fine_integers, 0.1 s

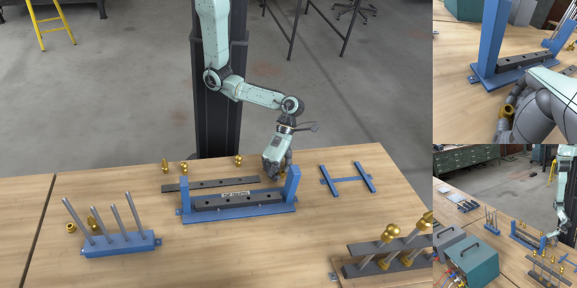R 422 305 -1, 20 24 -95, 77 -64 0, 13, tips 22 33 129, 23 78 131, 8 52 89, -13 48 80. Camera 1143 149 881, -69 -9 -72, -13 99 1
42246,30458,-93,-26953,-12593,-4365,1281,2203,3316,12897,2322,7780,13081,775,5234,8937,-1337,4846,7983

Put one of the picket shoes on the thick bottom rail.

42243,30464,-120,-26954,-12594,-4358,0,2303,3716,12697,2422,7280,12881,775,5234,8537,-1337,4846,7583
